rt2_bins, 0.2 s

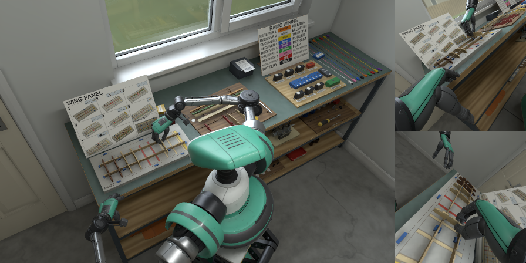R 495 -171 928, 3 7 -100, 41 91 7, 0, tips 15 39 124, 23 54 125, 7 53 125, -10 43 56, -22 42 51. L 423 205 873, -4 -36 -93, -62 74 -26, 96, tips 15 12 123, 21 -106 124, 4 -106 125, -13 -107 122, -28 -104 102. Base. Camera -156 567 2106, 34 -57 -75, -84 -55 4

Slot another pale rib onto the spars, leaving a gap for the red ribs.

0 127 129 120 122 123 130 255 128 128 128 128 128 128 128 128 128 128 128 128 128 128 128 128 128 128 128 128 128 0 128 128 128 128 128 128 128 128 128 128 128 128 128 128 128 128 128 128
